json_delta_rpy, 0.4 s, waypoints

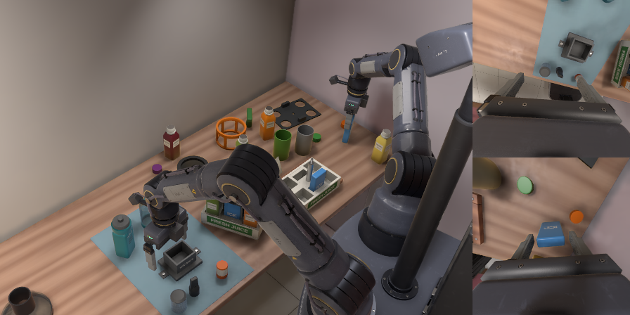R 398 -647 852, 0 0 -100, 22 -97 0, 72. L 498 251 962, 0 0 -100, 0 -100 0, 110. Base. Camera -95 878 2092, 39 -61 -68, -82 -57 4

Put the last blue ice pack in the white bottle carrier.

{"right": {"position": {"x": -0.1, "y": 0.5, "z": -12.2}}, "left": {"position": {"x": -0.1, "y": 0.2, "z": 0.0}, "rotation": {"roll": -0.1, "pitch": -0.1, "yaw": 0.0}}}
